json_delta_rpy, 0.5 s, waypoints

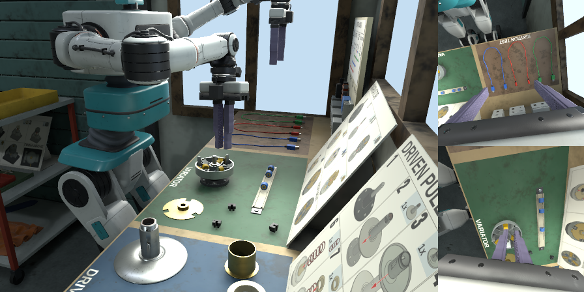R 401 -117 897, 6 -17 -98, 96 -26 10, 17. L 460 300 1081, 0 0 -100, 0 100 0, 128. Base. Camera 680 -951 1217, -31 89 -35, 94 33 0

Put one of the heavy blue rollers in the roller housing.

{"right": {"position": {"x": 46.2, "y": 25.9, "z": -10.0}, "rotation": {"roll": 5.1, "pitch": 1.1, "yaw": -36.2}}, "left": {"position": {"x": 0.1, "y": 0.2, "z": -0.4}}, "base": {"forward": -0.1, "left": 0.0, "turn_left": 0.0}}
